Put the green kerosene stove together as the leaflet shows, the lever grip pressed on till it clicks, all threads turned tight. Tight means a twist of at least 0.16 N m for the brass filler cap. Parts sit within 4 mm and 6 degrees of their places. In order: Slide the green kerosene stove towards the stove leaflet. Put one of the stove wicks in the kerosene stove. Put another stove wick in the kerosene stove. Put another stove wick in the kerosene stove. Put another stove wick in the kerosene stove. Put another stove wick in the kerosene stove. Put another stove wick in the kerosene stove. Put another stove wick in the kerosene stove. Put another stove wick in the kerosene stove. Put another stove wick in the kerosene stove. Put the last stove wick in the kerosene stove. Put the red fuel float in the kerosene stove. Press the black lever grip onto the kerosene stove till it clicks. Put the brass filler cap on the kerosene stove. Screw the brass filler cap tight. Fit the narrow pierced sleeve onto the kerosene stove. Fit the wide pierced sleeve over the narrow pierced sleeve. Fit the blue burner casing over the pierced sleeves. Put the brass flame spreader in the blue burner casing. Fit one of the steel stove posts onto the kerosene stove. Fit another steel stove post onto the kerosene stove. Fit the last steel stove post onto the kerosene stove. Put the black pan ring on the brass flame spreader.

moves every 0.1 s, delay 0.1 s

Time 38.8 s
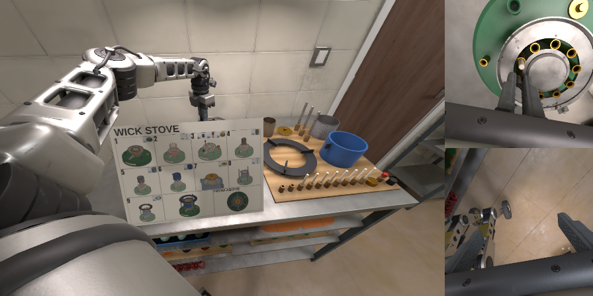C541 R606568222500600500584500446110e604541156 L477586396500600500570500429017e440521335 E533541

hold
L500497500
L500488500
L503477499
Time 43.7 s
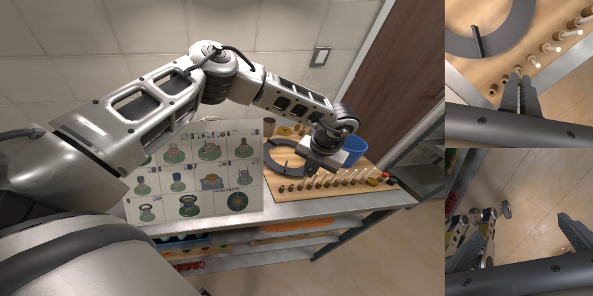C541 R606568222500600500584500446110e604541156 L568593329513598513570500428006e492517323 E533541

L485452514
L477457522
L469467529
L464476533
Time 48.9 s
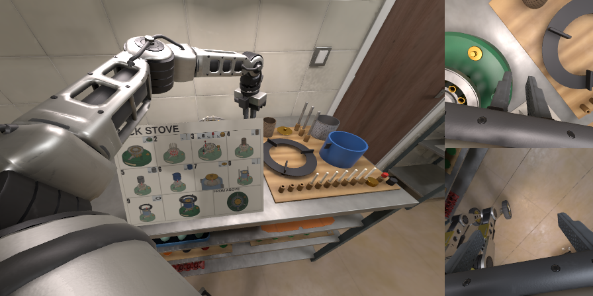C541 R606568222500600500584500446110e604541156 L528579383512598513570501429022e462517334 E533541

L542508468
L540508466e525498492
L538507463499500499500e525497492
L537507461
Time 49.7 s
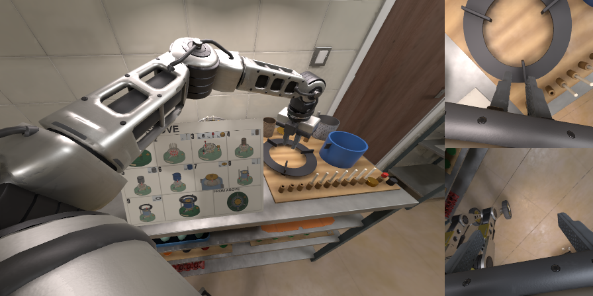C541 R606568222500600500584500446110e604541156 L561586352512598512570500429022e484517328 E533541

L531508458
L529509460
L524509466
L518508475
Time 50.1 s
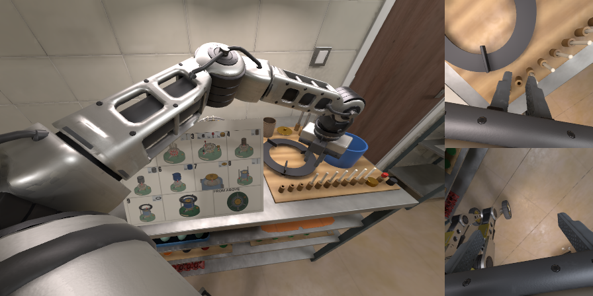C541 R606568222500600500584500446110e604541156 L573590335512599512570500429022e495518322 E533541

L510505487
hold
L500500500
hold
L500501500
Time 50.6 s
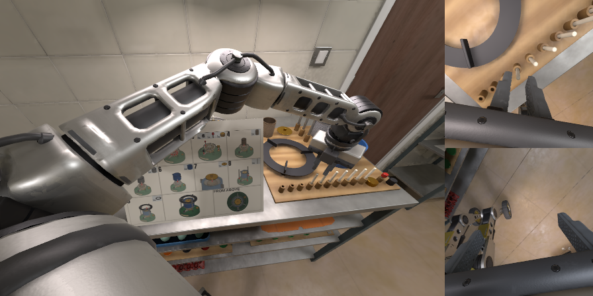C541 R606568222500600500584500446110e604541156 L577591330513598512570500429022e500520318 E533541

L500507500
L499514500
L499517499
L500515500
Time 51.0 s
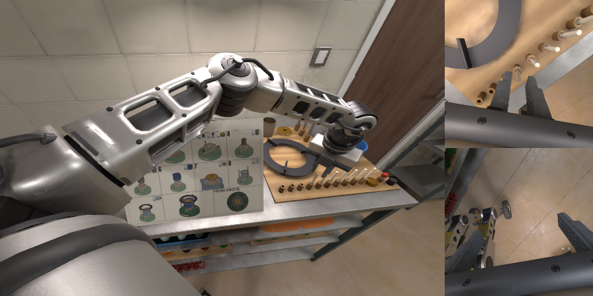C541 R606568222500600500584500446110e604541156 L577595329513598512570500429022e500521318 E533541

L500509500
L500503500
hold
L500499500500500501485
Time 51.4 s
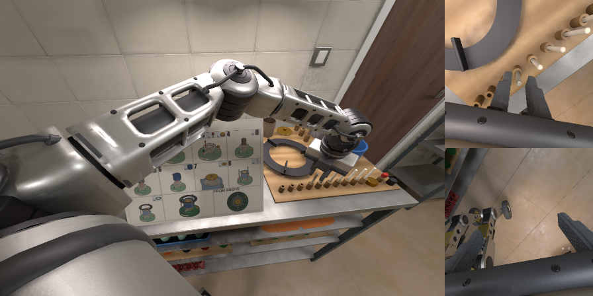C541 R606568222500600500584500446110e604541156 L577598329513598512570500429022e501524318 E533541

hold
L500500500
L500500500500500499497
hold
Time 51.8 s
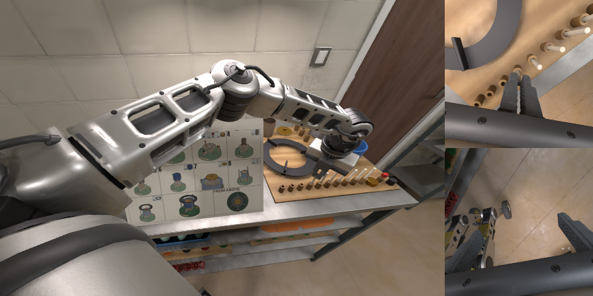C541 R606568222500600500584500446110e604541156 L577598329512599512570500429006e501524318 E533541

hold
L500498500500500500506
L500488501
L500475501
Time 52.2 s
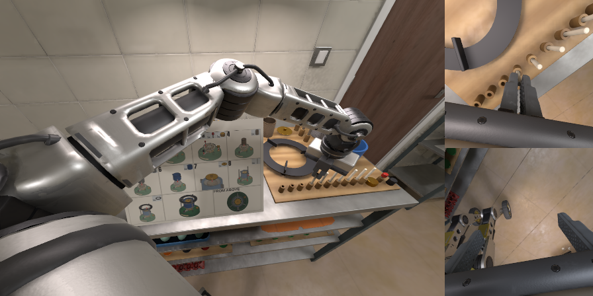C541 R606568222500600500584500446110e604541156 L577598329512598512570500429006e501523318 E533541

L497462502
L493454503
L485453509e483470505
L476457515500500501500
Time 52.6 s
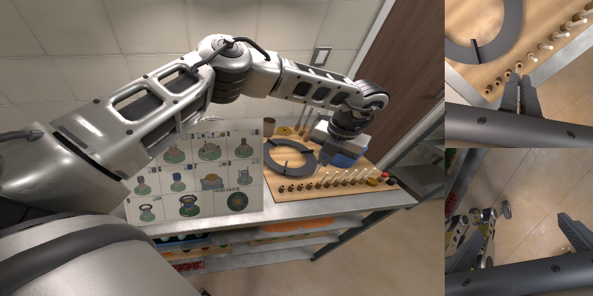C541 R606568222500600500584500446110e604541156 L575581331513598512570500429006e498515319 E533541

L466466521500496501500
L460475524500493500500
L456483527500491500500
L455489528500491501500
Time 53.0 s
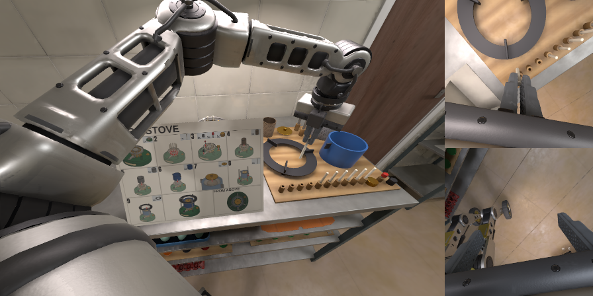C541 R606568222500600500584500446110e604541156 L560567340512598513575500434006e484505324 E533541

L454494528500492501500
L454498528500493500500
L453499529500493500500
L453500528500494500500
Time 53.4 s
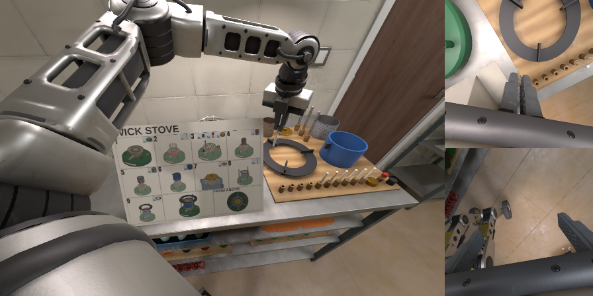C541 R606568222500600500584500446110e604541156 L540565352510598514582500443006e467502329 E533541

L454500528500495500500e462500503
L454501528500495501500e464500500
L454500528500494501500
L454500528500492500500
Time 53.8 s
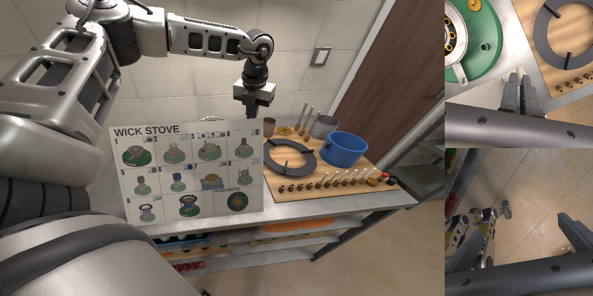C541 R606568222500600500584500446110e604541156 L520565364509598515586500450006e450502331 E533541

L453500529500491500500
L453501529500492500500
L454500528500492500500
L454500528500492501500
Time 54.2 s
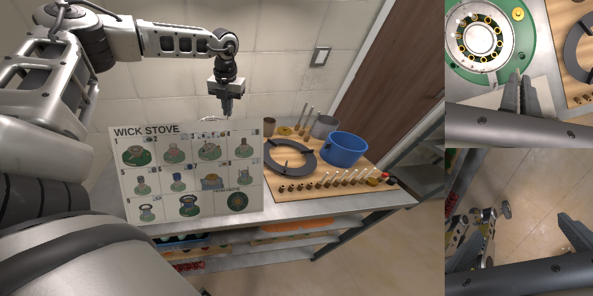C541 R606568222500600500584500446110e604541156 L500565376507598516592499460006e436506330 E533541

L454500528500492501500e481504495
L456501527500493500500
L464503522500495500500
L474506515500496500500
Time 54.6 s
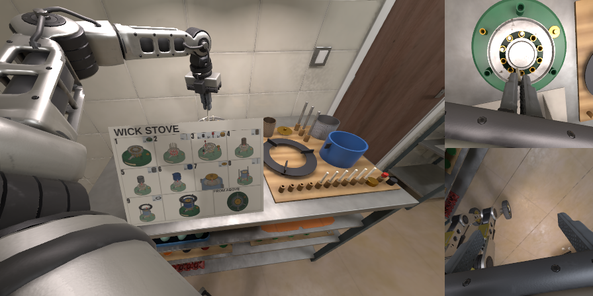C541 R606568222500600500584500446110e604541156 L481565387506599516596499471006e427508328 E533541

L487504508
L496501503
hold
hold
hold
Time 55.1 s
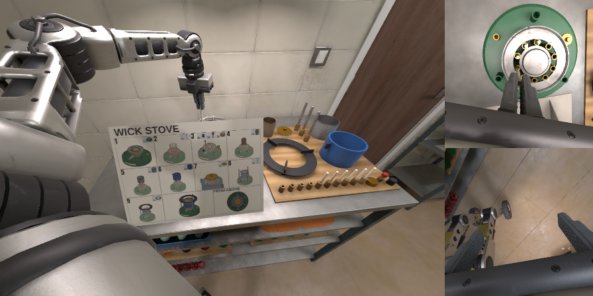C541 R606568222500600500584500446110e604541156 L476567390505599516596500473006e425510328 E533541

hold
hold
L501500500
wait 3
L500505499501500501500
L499511499
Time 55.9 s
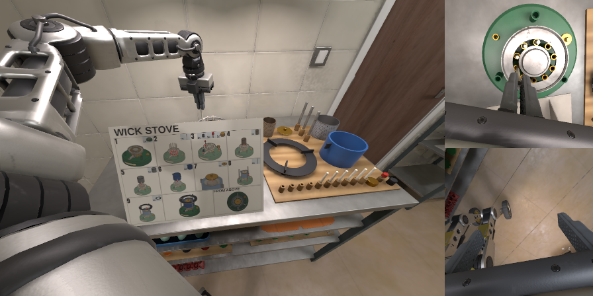C541 R606568222500600500584500446110e604541156 L476567390505598517596500473006e425510328 E533541

L499512499
L499511500500499500500
L500517500
L500526500e499513503
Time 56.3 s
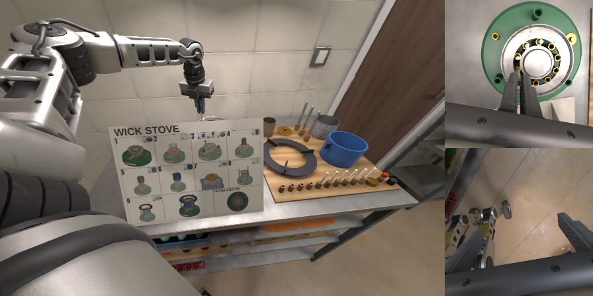C541 R606568222500600500584500446110e604541156 L476572390504598517597501474006e424512328 E533541

L499530500
L499529501
L500520500
L500511500
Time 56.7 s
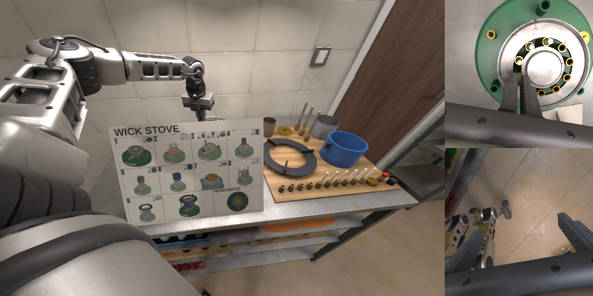C541 R606568222500600500584500446110e604541156 L476584390504598517597501474006e424517329 E533541

L500504500
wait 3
L500501500
hold
L499501500
hold
hold
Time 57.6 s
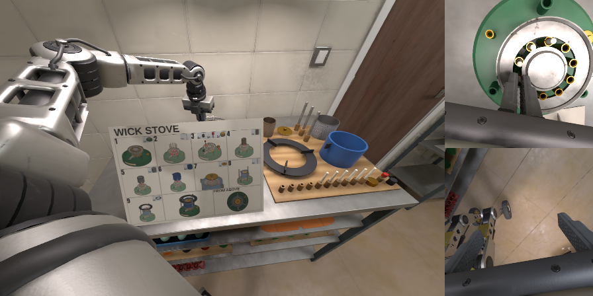C541 R606568222500600500584500446110e604541156 L476586390504598517597501474006e424518330 E533541

hold
L500501500500500500511
hold
hold
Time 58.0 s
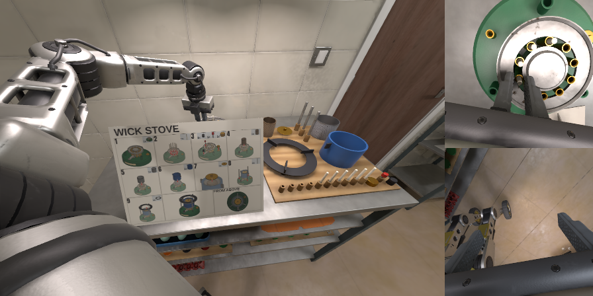C541 R606568222500600500584500446110e604541156 L476586390504598517597500474017e424518329 E533541

hold
L500493500
L500481500
L501468499
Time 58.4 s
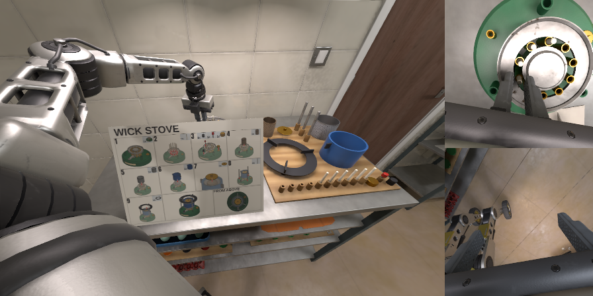C541 R606568222500600500584500446110e604541156 L476584390504598517597500474017e424518329 E533541

L503456496
L506451490
L511451483
L516456476
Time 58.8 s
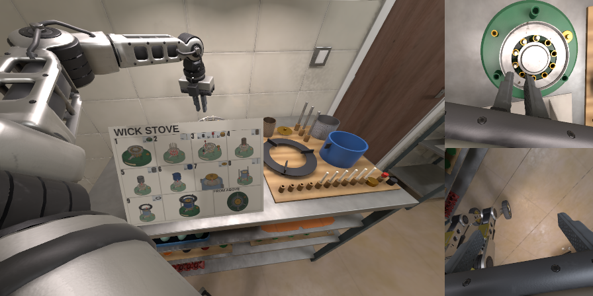C541 R606568222500600500584500446110e604541156 L478566387504598518597500474017e423512328 E533541

L520462469499498500500e502482495
L523470464499497500505e504481495
L525477460500496500500
L527484457500496500500
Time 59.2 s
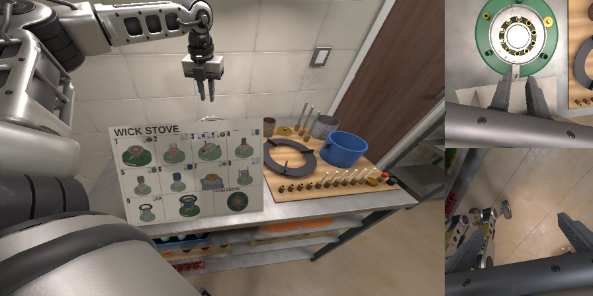C541 R606568222500600500584500446110e604541156 L487550373504598518597500477022e424505326 E533541

L528489455499496500500
L529493455499496500500
L529496455499496500500
L529500454500496500500e519485499
